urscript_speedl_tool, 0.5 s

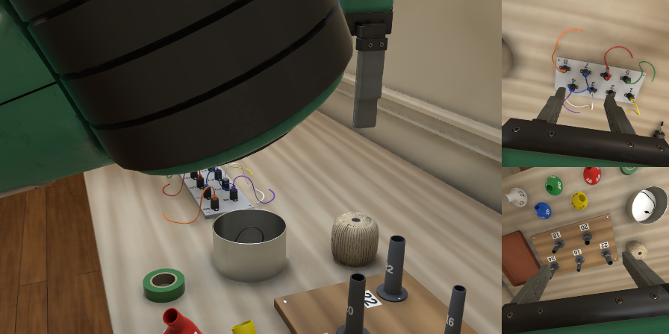R 91 142 539, 0 100 0, -25 0 97, 110. L -93 319 986, 0 100 0, -34 0 94, 60. Camera 473, 0 37 93, 100 1 0

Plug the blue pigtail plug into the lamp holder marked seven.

halt
